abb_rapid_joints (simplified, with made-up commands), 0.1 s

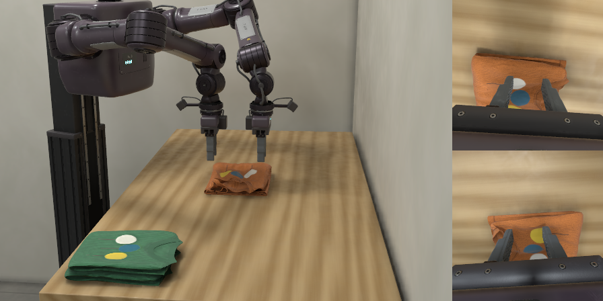R joints 98 14 -109 105 -72 3 159, 397 -15 894, 0 -1 -100, -36 93 -1, 46. L joints 102 8 -120 77 -64 17 -1, 536 31 895, 1 -1 -100, 33 -94 1, 45. Torso joints 734. Base. Camera 1207 -1539 1393, -43 86 -27, 90 44 -1
T_ROB_R: MoveAbsJ [97.9,14.5,-109.2,105.1,-71.9,2.8,159.0], v10, fine, tool0;
T_ROB_R: g_MoveTo 46.5;
T_ROB_L: MoveAbsJ [101.8,8.2,-119.9,76.7,-63.9,17.3,-1.1], v10, fine, tool0;
T_ROB_L: g_MoveTo 45.0;
Set_torso [734.4];
Set_base [0.0,0.0,0.0];

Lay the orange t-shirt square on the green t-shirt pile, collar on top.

T_ROB_R: MoveAbsJ [96.9,9.6,-108.9,102.6,-73.0,2.2,161.4], v200, fine, tool0;
T_ROB_L: MoveAbsJ [101.7,13.1,-119.9,81.5,-62.2,14.9,-1.5], v200, fine, tool0;
